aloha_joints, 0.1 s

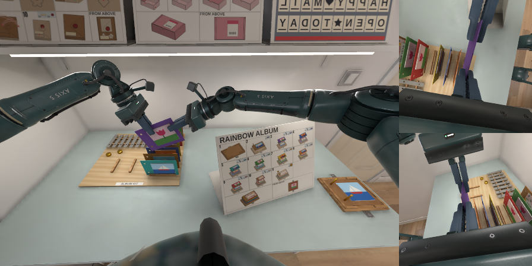R joints 98 18 -104 82 -26 37 -65, 486 129 275, -9 87 -48, 100 9 -2, 4. L joints 86 54 -74 97 -74 87 -41, 479 204 258, 1 -38 -92, -100 -7 2, 4. Torso joints 434. Base. Head 4 39. Camera 115 6 553, 78 5 -63, 7 -100 0
[1.508, 0.936, -1.292, 1.685, -1.300, 1.524, -0.723, 0.03, 1.705, 0.310, -1.812, 1.425, -0.460, 0.641, -1.132, 0.03, 0.434, 0.000, 0.000, 0.000, 0.068, 0.681]

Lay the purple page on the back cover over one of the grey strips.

[1.509, 0.936, -1.291, 1.685, -1.299, 1.526, -0.722, 0.20, 1.706, 0.311, -1.812, 1.426, -0.460, 0.640, -1.131, 0.00, 0.434, 0.000, 0.000, 0.000, 0.068, 0.678]
